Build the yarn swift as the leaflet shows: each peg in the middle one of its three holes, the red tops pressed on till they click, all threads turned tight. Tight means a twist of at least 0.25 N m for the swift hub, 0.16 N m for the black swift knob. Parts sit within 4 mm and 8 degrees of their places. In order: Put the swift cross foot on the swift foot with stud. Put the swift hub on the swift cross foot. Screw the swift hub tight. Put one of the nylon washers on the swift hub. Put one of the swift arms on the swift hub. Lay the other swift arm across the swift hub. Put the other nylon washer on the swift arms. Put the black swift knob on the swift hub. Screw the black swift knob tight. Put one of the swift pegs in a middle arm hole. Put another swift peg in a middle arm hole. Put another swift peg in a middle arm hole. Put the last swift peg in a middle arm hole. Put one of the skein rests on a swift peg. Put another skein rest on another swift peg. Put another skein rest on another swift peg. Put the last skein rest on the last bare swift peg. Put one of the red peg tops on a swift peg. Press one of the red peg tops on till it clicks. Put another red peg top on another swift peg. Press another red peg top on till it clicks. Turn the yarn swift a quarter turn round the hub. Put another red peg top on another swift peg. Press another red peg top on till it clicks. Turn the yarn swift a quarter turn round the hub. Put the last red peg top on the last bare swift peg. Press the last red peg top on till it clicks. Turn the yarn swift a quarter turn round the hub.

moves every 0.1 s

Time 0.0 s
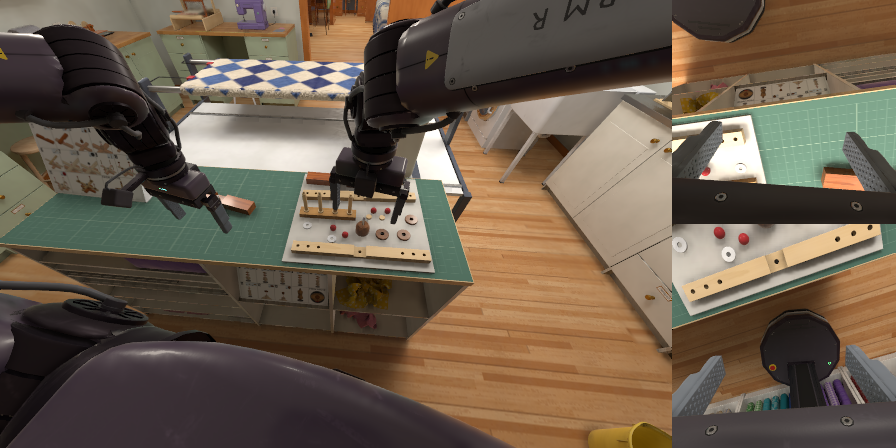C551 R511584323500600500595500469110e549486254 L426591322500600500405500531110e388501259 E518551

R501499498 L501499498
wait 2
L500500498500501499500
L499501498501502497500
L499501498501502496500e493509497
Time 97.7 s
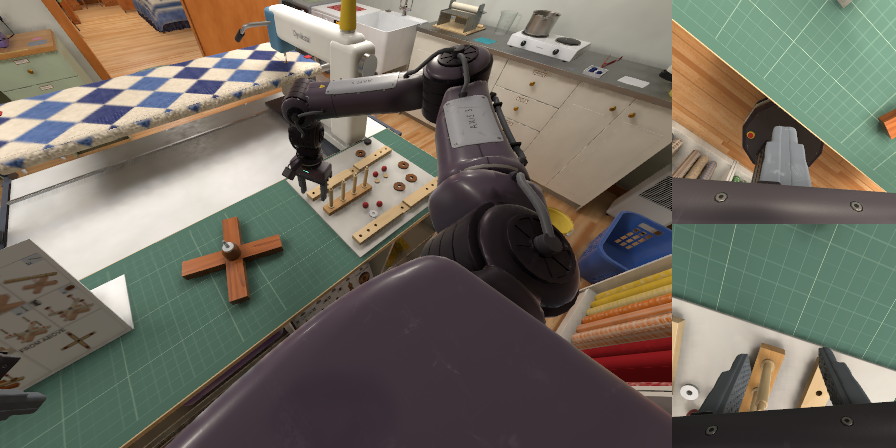C554 R479629369500600500411500545062e545537343 L392598241500600500527500596000e389518167 E456554

hold
hold
hold
B499496505
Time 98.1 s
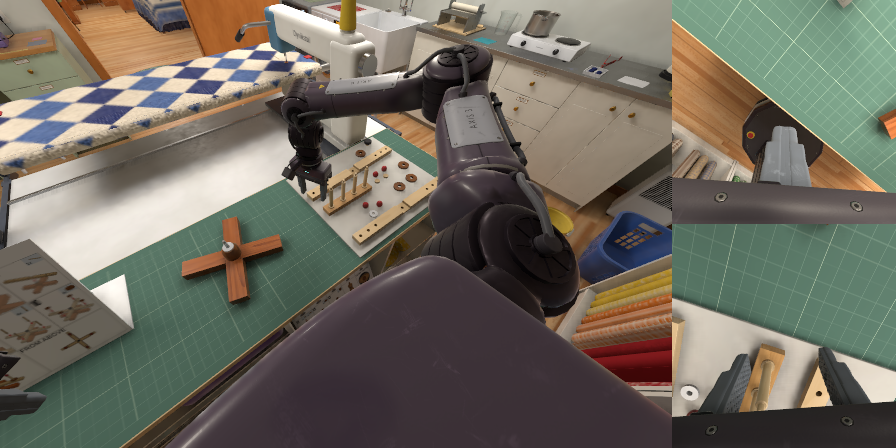C554 R479629369500600500411500545062e545537343 L392598241500600500527500596000e389518167 E456554

B497486517
B495471534
B493459549
B492452557
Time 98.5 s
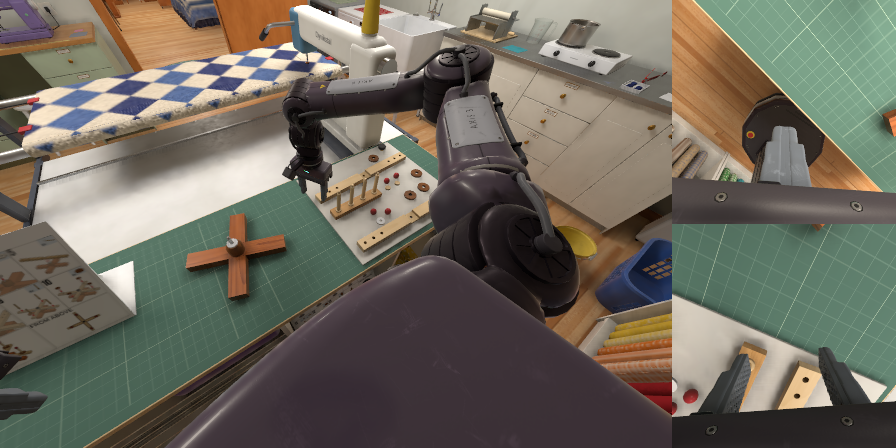C554 R480629370500600500410500545062e547538342 L392598241500600500527500596000e387518170 E456554

R504501501500500500500 B492452556
R500500500 B493458550
B495468539
B497483522
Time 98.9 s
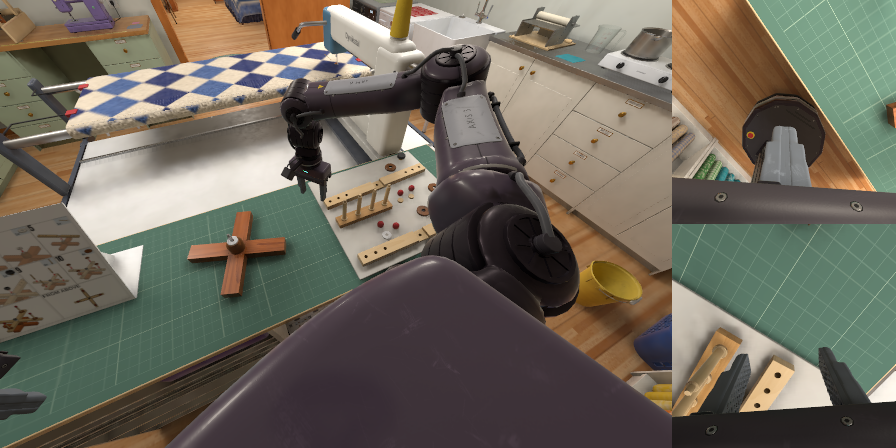C555 R478629369500600500410500545062e543537342 L391597240499600500527500596000e386518167 E456554

hold
hold
hold
hold
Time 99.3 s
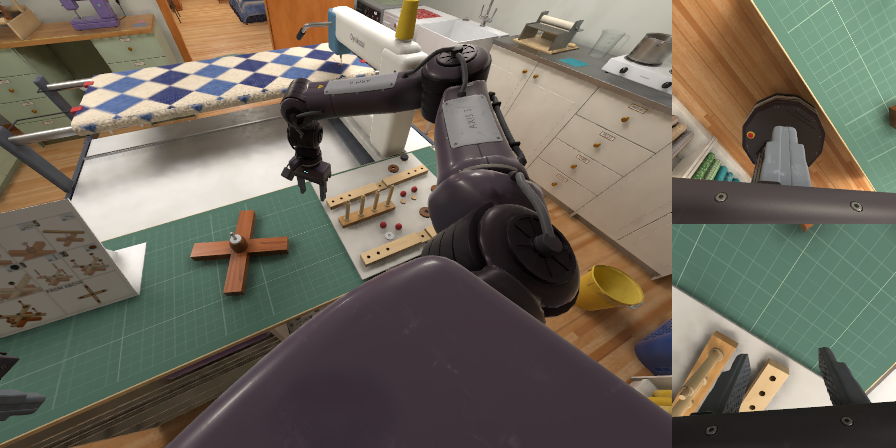C554 R479629369500600500410500544062e545537344 L392598241500600500527500596000e390518168 E456554

hold
hold
hold
hold
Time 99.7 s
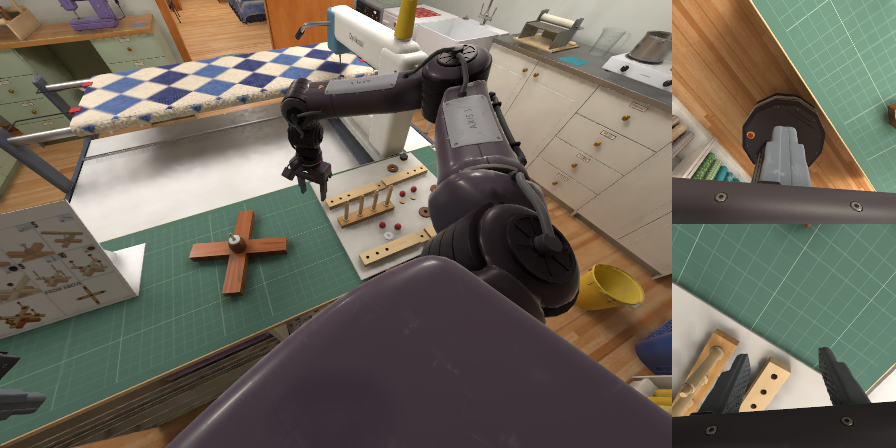C554 R479629369500600500410500545062e544537343 L392598241500600500527500596000e389518167 E456554

hold
R507498503500502500500
R517498509500505500500
R529498516500508500500
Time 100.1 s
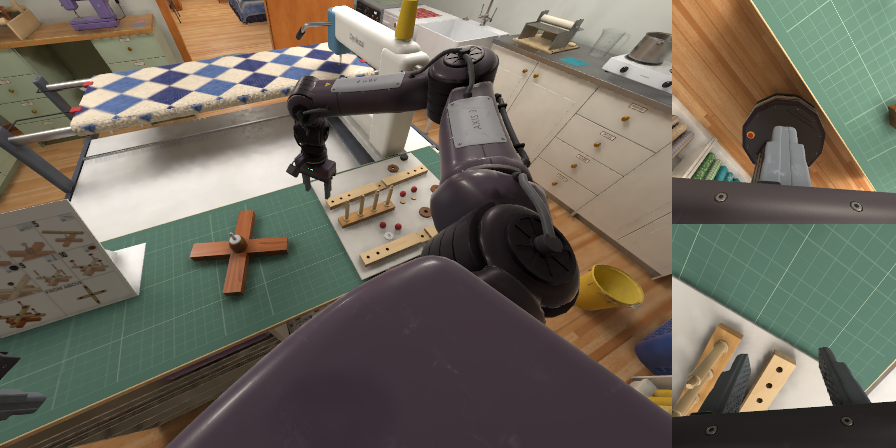C554 R484629372500600500413500549062e547538343 L392598241500600500527500596000e389518167 E456554

R538498522500510500500
R545502527500513500500
R548506529500514500500
R549511530500514500500
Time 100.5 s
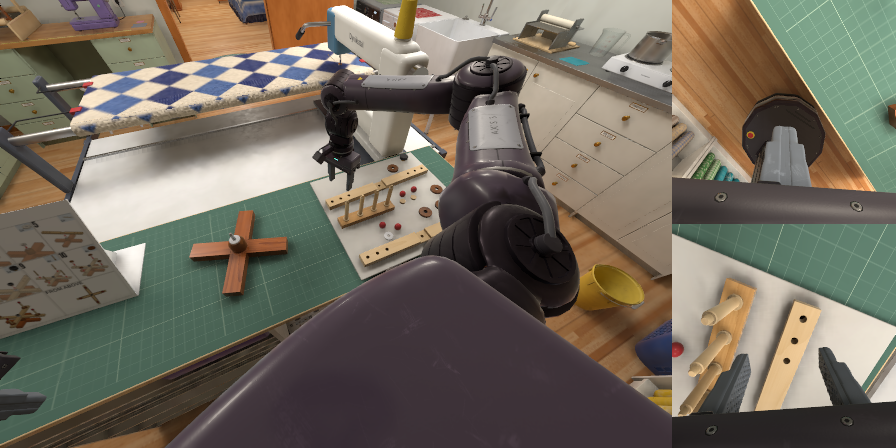C554 R503631385500600500424500565062e557540341 L392598241500600500527500596000e389518167 E456554

R548515530501514500500e510506497
R548517529501514500500e506505498
R547517529501514500500e501506500
R547518528500514500500
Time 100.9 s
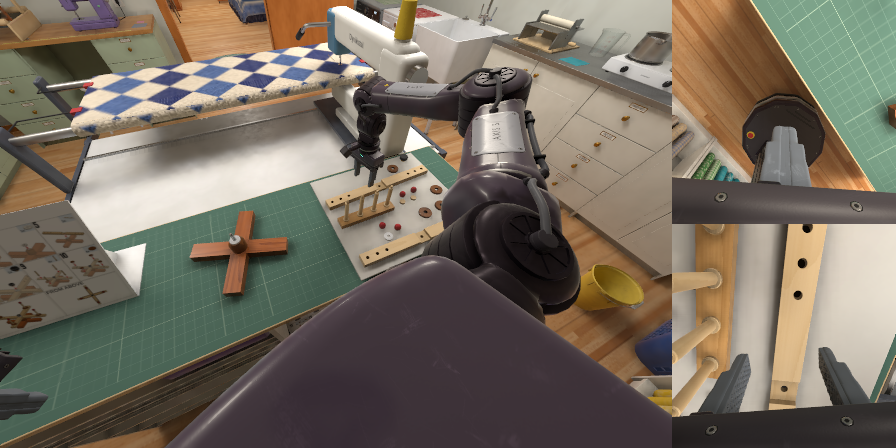C554 R526641400500600499442500581062e561545340 L392599241500600500527500596000e388518167 E456554

R545517527500513500500
R539514522501511500500
R530510517501509500500
R519506511501506500500
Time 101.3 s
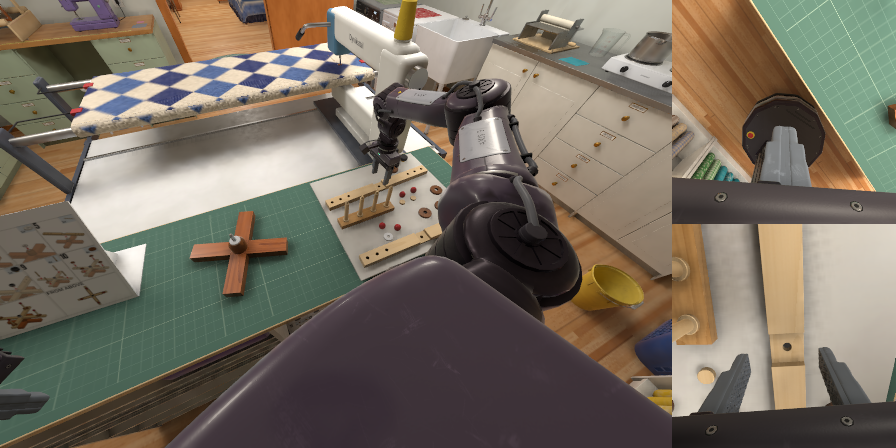C554 R539646408499600500453500588062e558548340 L392599241500600500527500596000e388518167 E456554

R510502505
R504500501
hold
hold
hold
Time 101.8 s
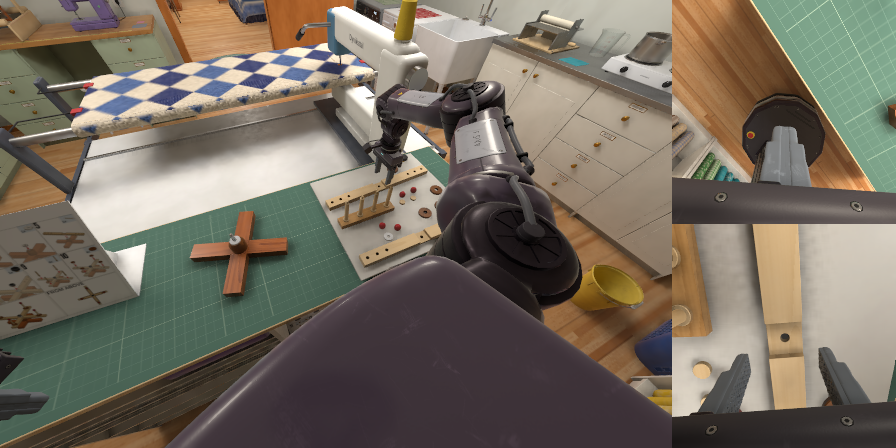C554 R541646409500600500454500589062e557549341 L392599241500600500527500596000e388518167 E456554

R500499499500501500500
R500501498
R499506498
R498513498
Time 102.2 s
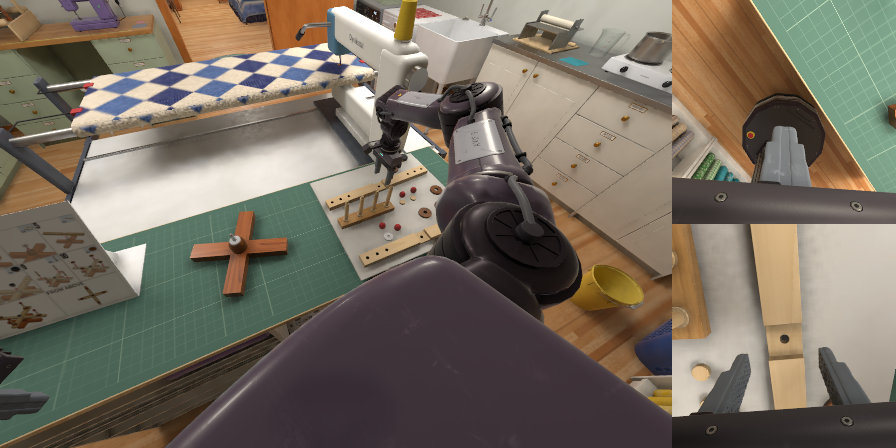C554 R541648409499600500455500589062e556550341 L392599241500600500527500596000e388518167 E456554

R498520498
R498522498
R498519498
R499513498
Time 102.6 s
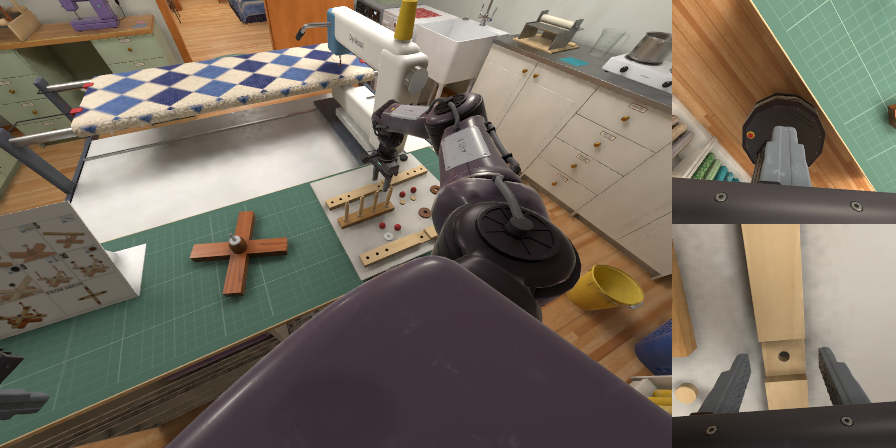C554 R540657409500600500455500589062e552555342 L392599241500600500527500596000e388518167 E456554

R500507498
R500502498
hold
hold
R500499498500500500460
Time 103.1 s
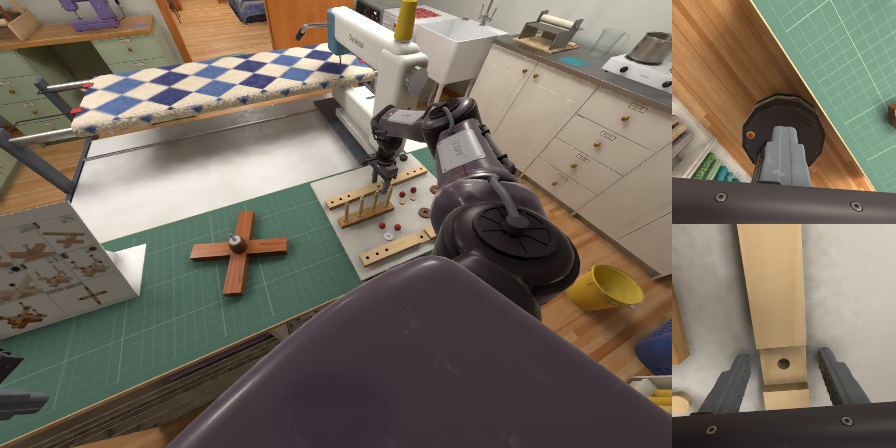C554 R540660409499600500455500589062e551556342 L392599241500600500527500596000e388518167 E456554

R500499498500500500460
R500499498500500500460
hold
hold
R500498499501500500460
